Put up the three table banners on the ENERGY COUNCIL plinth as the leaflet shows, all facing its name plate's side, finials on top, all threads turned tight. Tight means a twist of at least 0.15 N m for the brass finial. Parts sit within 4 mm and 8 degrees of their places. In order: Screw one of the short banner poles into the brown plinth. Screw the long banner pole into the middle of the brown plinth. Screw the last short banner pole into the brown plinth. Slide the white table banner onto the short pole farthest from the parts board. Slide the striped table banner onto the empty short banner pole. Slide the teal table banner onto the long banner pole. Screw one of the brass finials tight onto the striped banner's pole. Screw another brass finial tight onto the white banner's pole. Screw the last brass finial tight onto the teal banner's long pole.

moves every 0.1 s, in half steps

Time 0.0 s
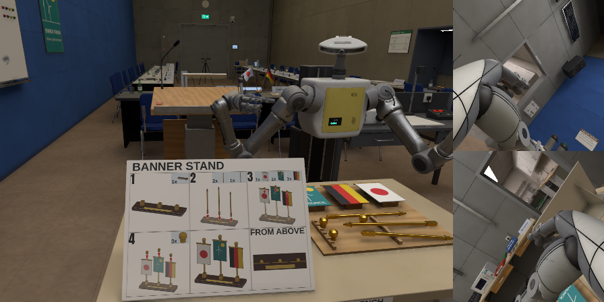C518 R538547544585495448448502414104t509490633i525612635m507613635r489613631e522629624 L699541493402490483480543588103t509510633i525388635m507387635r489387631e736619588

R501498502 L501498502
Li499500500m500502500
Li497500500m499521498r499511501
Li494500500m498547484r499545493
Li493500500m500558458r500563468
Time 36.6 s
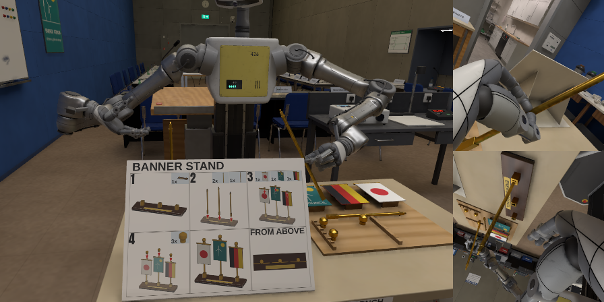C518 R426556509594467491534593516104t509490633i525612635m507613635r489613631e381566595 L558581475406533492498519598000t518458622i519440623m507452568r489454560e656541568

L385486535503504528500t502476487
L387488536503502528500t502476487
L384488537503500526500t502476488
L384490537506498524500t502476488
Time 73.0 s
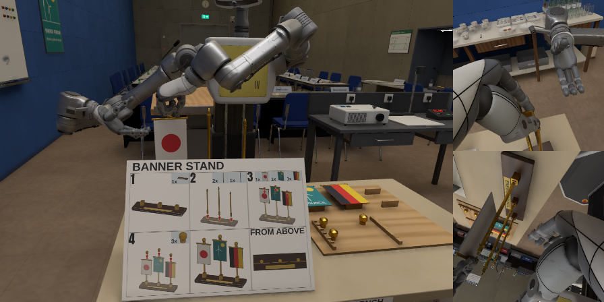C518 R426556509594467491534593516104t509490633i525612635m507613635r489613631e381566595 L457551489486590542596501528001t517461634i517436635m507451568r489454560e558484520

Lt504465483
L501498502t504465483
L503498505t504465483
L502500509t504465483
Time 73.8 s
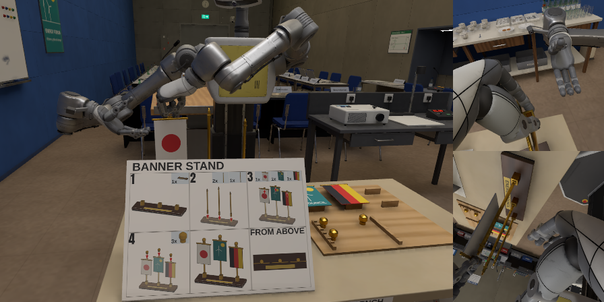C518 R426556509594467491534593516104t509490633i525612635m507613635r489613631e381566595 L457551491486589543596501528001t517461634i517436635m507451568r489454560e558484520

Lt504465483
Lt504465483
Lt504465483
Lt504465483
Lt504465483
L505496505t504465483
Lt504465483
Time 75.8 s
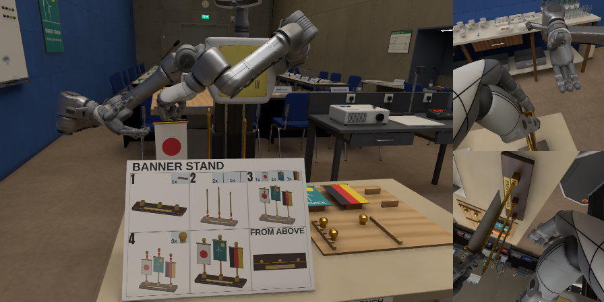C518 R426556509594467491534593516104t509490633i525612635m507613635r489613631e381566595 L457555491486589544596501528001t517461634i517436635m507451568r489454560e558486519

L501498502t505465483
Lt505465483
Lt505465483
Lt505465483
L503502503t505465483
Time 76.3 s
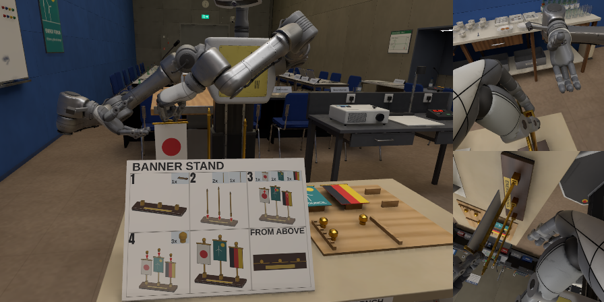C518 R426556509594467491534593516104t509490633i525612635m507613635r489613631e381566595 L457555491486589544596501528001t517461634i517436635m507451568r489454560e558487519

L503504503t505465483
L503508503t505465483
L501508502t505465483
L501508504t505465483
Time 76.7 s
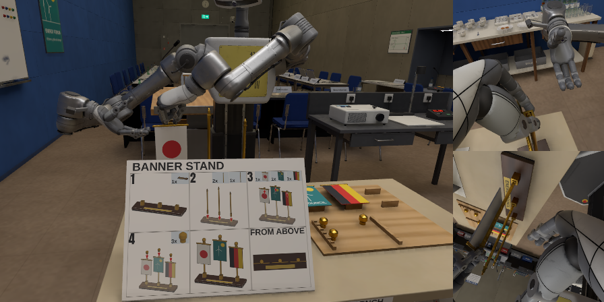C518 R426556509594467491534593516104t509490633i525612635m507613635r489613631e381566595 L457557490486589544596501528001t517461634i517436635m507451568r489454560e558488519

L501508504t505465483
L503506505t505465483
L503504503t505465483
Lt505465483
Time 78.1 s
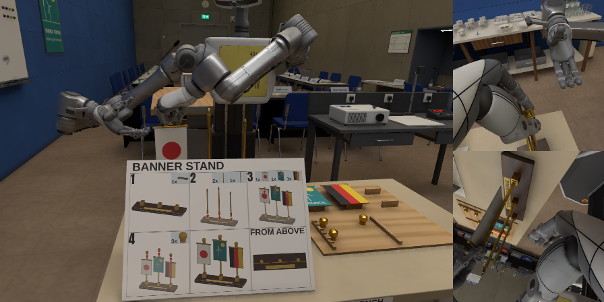C518 R426556509594467491534593516104t509490633i525612635m507613635r489613631e381566595 L457559491486589544596501527005t516464634i517434635m507451568r489454560e558489519

Lt499508500i500493500m500501503r500501503
Lt498510500i499491500m500501505r500501506
Lt499507500i499494500m500501508r500501506
Lt500502500i500499500m500501508r500501506
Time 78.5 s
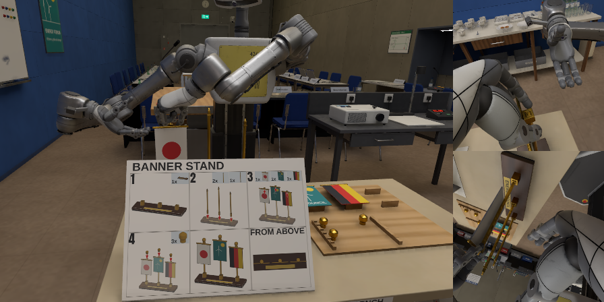C518 R426556509594467491534593516104t509490633i525612635m507613635r489613631e381566595 L457559491486589544596501527017t515473634i516425635m507453573r489455566e558489519

Li500501500m500500503r500501505
Lm500500502r500501504
Lm499500502
hold
Lm500500502
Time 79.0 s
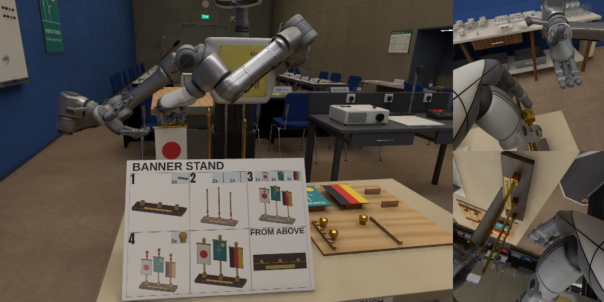C518 R426556509594467491534593516104t509490633i525612635m507613635r489613631e381566595 L457559491486589544596501528016t515472634i517426635m507454579r489456571e558489519

hold
L504494501m500499501
L506472493
L509448482
L523426469493500502500
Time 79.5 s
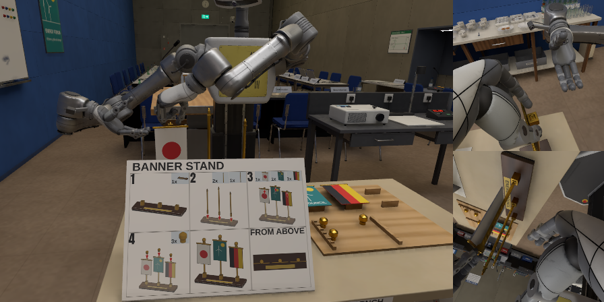C518 R426556509594467491534593516104t509490633i525612635m507613635r489613631e381566595 L458553488486589544596501528017t515472634i517426635m507453580r489456571e558487519

L541420463486502507500
L575450475477502510500
L605494495468500510500
L621524512469500508500
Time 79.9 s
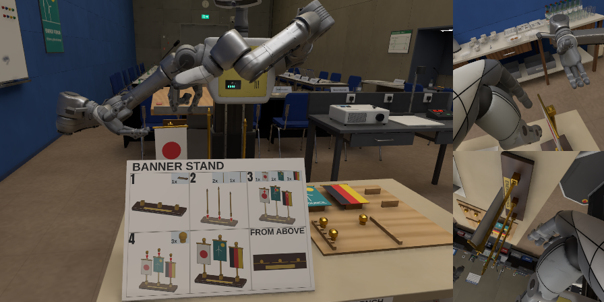C518 R425556509594466491535593516104t509490633i525612635m507613635r489613631e381566595 L471544482481594529596511526017t515472634i517426635m507453580r489456571e575478520

L618534522472500505500
L611542526475500500500
L606544529478500498500
L608548531478500498500
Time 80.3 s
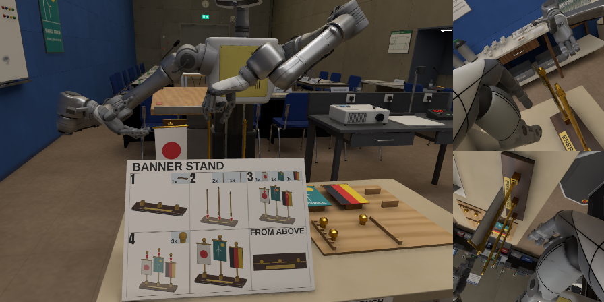C518 R426556509594467491534593516104t509490633i525612635m507613635r489613631e381566595 L495553486480597509595518524017t515472634i517426635m507453580r489456571e601478523

L609548534478498496500
L609548534478498496500
L607550535479498494500
L602552538479498494500
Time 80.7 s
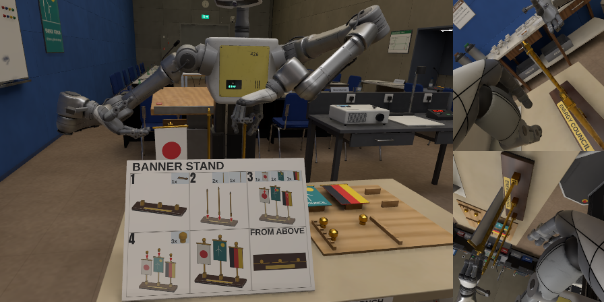C518 R426556509594467491534593516104t509490633i525612635m507613635r489613631e381566595 L518563492482598492595520522017t515472634i517426635m507453580r489456571e622480531

L601554540479500494500
L603554540479500492500
L603554540477498492500
L600554544477498492500
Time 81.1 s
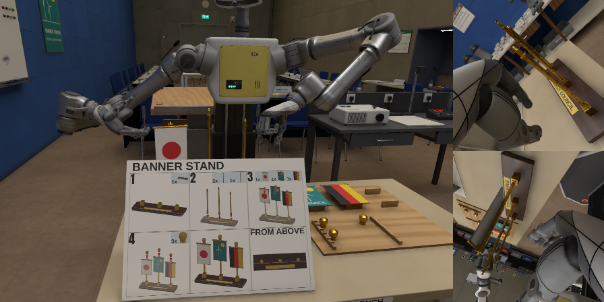C518 R426556509594467491534593516104t509490633i525612635m507613635r489613631e381566595 L539575500486596475596519520017t515472634i517426635m507453580r489456571e639485542

L600554546478498490500
L600556546476498489500e558524555
L597556547476498489500
L595556548476500489500
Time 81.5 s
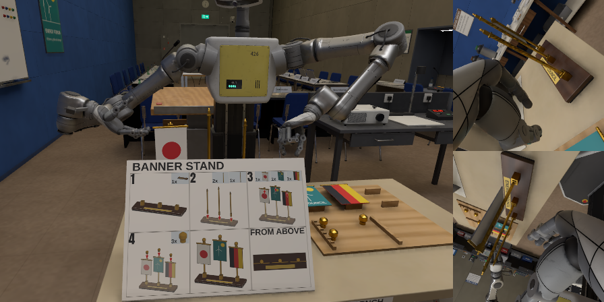C518 R426556509594467491534593516104t509490633i525612635m507613635r489613631e381566595 L560587508493591458597516519017t515472634i517426635m507453580r489456571e652491554

L594558552475500487500
L595558555473500486500
L593558556471498486500
L591560560469498483500e545550587
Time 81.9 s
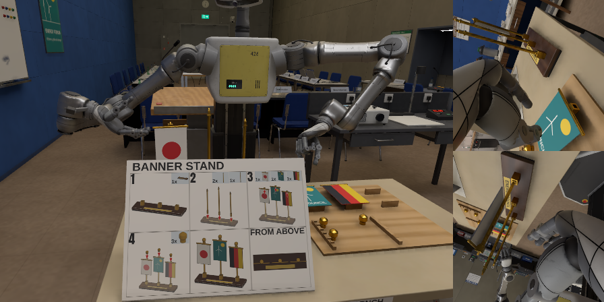C518 R426556509594467491534593516104t509490633i525612635m507613635r489613631e381566595 L580598519502581441598510517017t515472634i517426635m507453580r489456571e664501572

L589560563467500483500e540554590
Re501502496 L583556562469500483500e529544578
L571550559473500484500
L553538548480500488500
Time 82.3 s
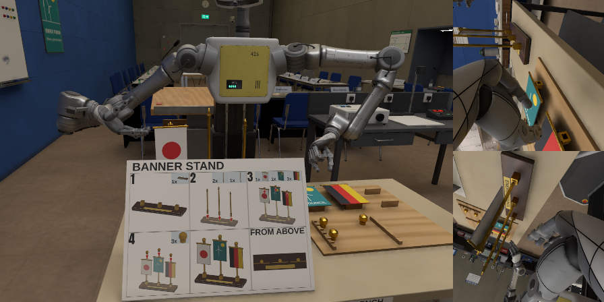C518 R426556510594467491534593516104t509490633i525612635m507613635r489613631e381566594 L598610531510565424599502515017t515472634i517426635m507453580r489456571e670510588

L534526534489500493500
L516512517495500497500
hold
hold
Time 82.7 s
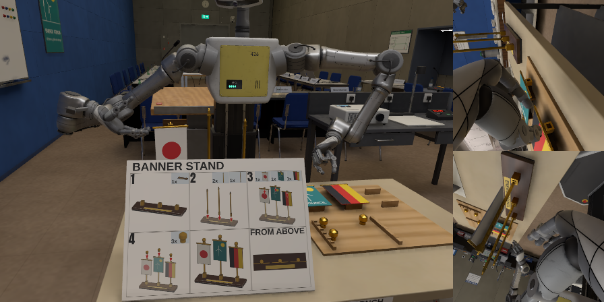C518 R426556509594467491534593516104t509490633i525612635m507613635r489613631e381566594 L602613535512560421599500515017t515472634i517426635m507453580r489456571e671512591

hold
hold
hold
L500500500
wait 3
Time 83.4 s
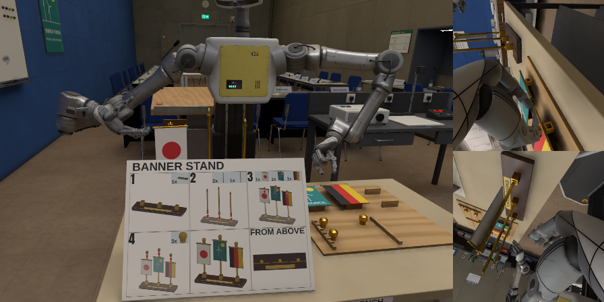C518 R426556509594467491534593516104t509490633i525612635m507613635r489613631e381566594 L602613535512560421599500515017t515472634i517426635m507453580r489456571e671513591

L502510486
L504524470
L505534458
L506534456
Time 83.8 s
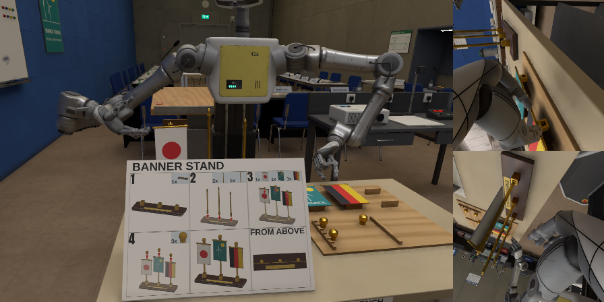C518 R426556509594467491534593516104t509490633i525612635m507613635r489613631e381566594 L603618529512560421599500515017t515472634i517426635m507453580r489456571e670516586

L504528462
L503520474e487514470
L503514482
L503510488
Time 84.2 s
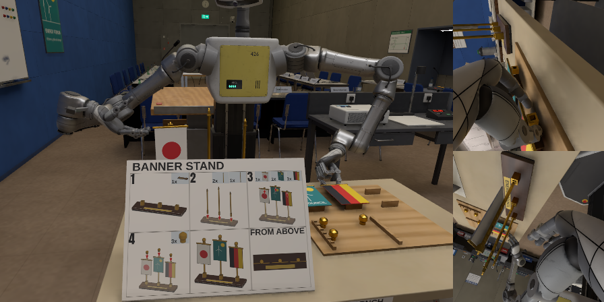C518 R426556509594467491534593516104t509490633i525612635m507613635r489613631e382566594 L604623522512560421599500515017t515472634i517426635m507453580r489456571e667519580

L502506492
L501504496
hold
L502500501
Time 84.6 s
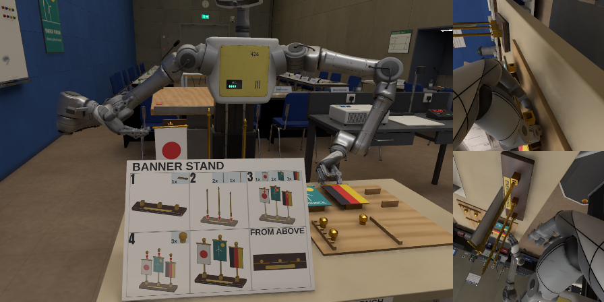C518 R426556509594467491534593516104t509490633i525612635m507613635r489613631e382566594 L604624521512560421599500515017t515472634i517426635m507453580r489456571e667520579

Li500501500
Lt501496500i500505500
hold
Li500505500
Lt500497500i500505500
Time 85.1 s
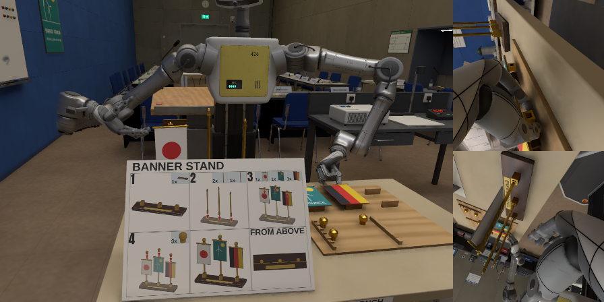C518 R426556509594467491534593516104t509490633i525612635m507613635r489613631e382566594 L604624521512560421599500515010t515468634i517431636m507453580r489456571e667520579

Li500505500
Lt500497501i500505500
Lt500497501i500505500
Lt501496500i501506500
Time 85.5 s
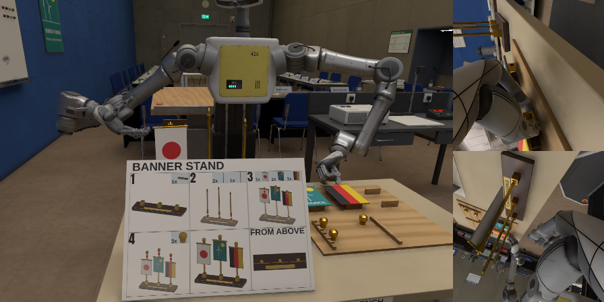C518 R426556509594467491534593516104t509490633i525612635m507613635r489613631e382566594 L604624521512560421599500515005t516466635i517436636m507453580r489456571e667520579

Lt501493498i501507498
Lt502479493i504520492m500500498r500500498
Lt504467485i506531483m500500496r500500497
L499498502t505463482i507535480r500500497
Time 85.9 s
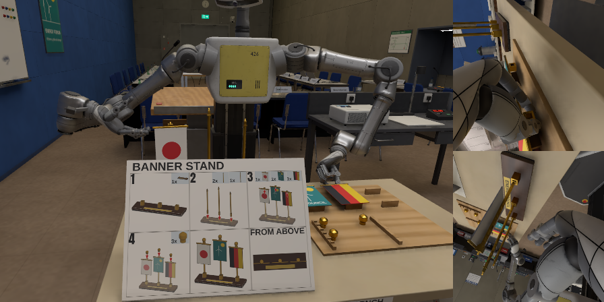C518 R426556509594467491534593516104t509490633i525612635m507613635r489613631e382566594 L604624521512560421599500515002t516464634i518438635m507452577r489456569e667520579

L501494502t504463482i506536480m500500497r500500497
L501486502t505464483m500500497r500500497
L499480502t504464483m500500497r500500497
L498474501t505464483m500500497r500500497
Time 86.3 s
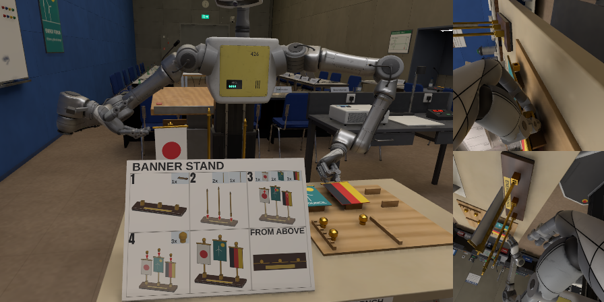C518 R426556509594467491534593516104t509490633i525612635m507613635r489613631e382566594 L604621521512560421599500515002t516463634i518438635m507452573r489456565e667518580

L499466502t505464483m500500497r500499497
L501460502t505464483m500500497r500499497
L501464502t505464483m500500497
L499472502t505464483m500500497r500499498
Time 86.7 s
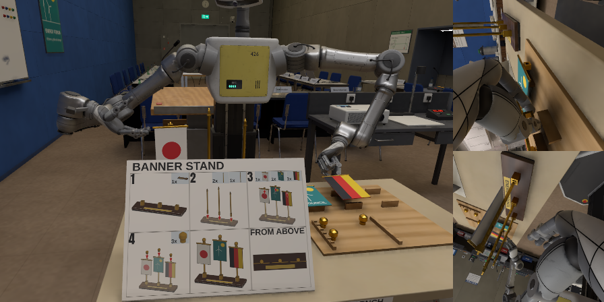C518 R426556510594467491534593516104t509490633i525612635m507613635r489613631e382566594 L604614521512560421599499515002t516463634i518438635m507452570r489455562e669513584

L500484500t505464483m500499498
Lt505464483r500499499
Lt505464483r499499499
Lt505464483m500500499
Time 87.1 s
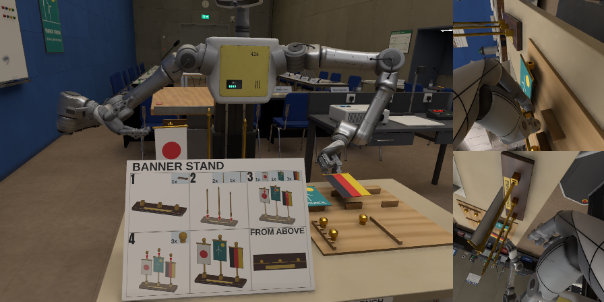C518 R426556509594467491534593516104t509490633i525612635m507613635r489613631e382566594 L604613521512560421599500515002t516463634i518438635m507451568r489454560e669512584

L498494501t505464483
L484474498505500503500t505464483
Re500500500 L469452492515500506500t505464483e498462493
L451428483532496511500t505464483e493444486
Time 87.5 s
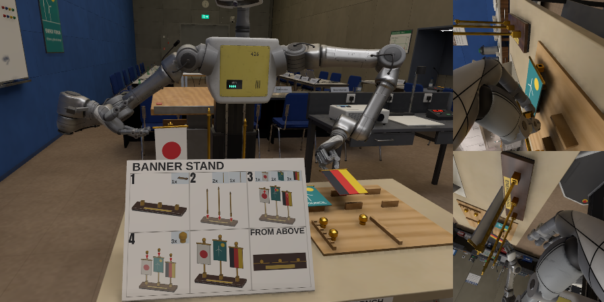C518 R426556510594467491534593516104t509490633i525612635m507613635r489613631e381566594 L600607520511567426599501515002t516463634i518438635m507451567r488454560e669508584

L436414476548494515500t505464483e486432474
L422408473555496517500t505464483e479428457
L419410472555496517500t505464483e467426439
L413412468553496519500t505464483
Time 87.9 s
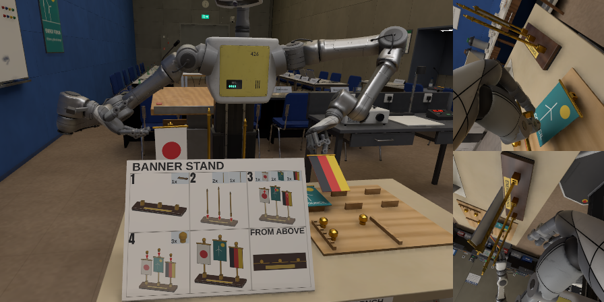C518 R426556509594467491534593516104t509490633i525612635m507613635r489613631e381566594 L583589515503591459598506521002t516463634i518438635m507451567r488454560e665492575

L411416468551496518500t505464483
L409420467548496515500t505464483e446456423
L407424469546498513500t505464483
L406426471544498512500t505464483
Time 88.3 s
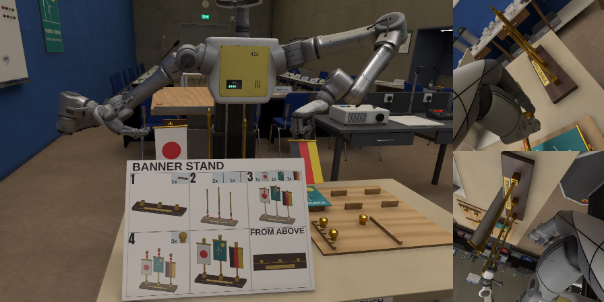C518 R426556509594467491534593516104t509490633i525612635m507613635r489613631e381566594 L563573509494600493596508526002t516463634i518438635m507451567r488454560e654481559

L405428470542498513500t505464483
L402434471541498511500t505464483
L401438475541500511500t505464483
R501498502 L398442481539500509500t505464483i507536480
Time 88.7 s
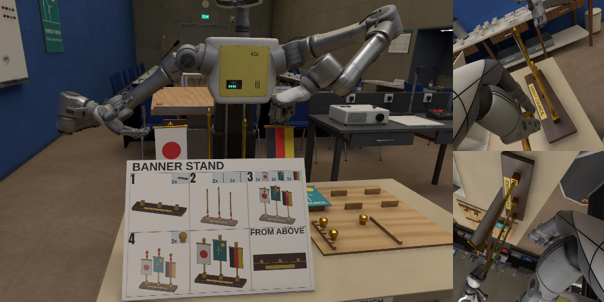C518 R426556509594467491534593516104t509490633i525612635m507613635r489613631e381566595 L542559504486596524596507528002t516463634i518438635m507451567r488454560e639478544

L396446486539500509500t505464483
L398456495540500507500t505464483
L405470505536500504500t505464483
L429486516525500500500t505464483
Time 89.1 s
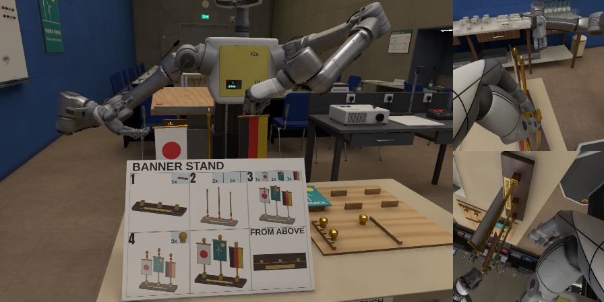C518 R425556509594467491534593516104t509490633i525612635m507613635r489613631e381566595 L520551504484585550596501529002t516463634i517438635m507451567r488454560e621478531

L457498521515500500500t505464483
L485502517t505464483
L499502510t505464483
L503500503499500502500t505464483
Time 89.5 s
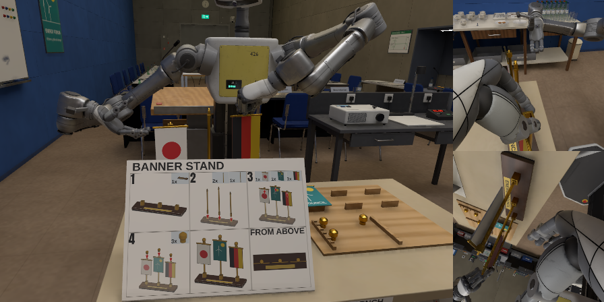C518 R426556509594467491534593516104t509490633i525612635m507613635r489613631e381566595 L517551507484583554596500529002t516463634i517438635m507451567r488454560e616478529

Lt505464483
Lt505464483
L501498504t505464483
L502498507499500502500t505464483
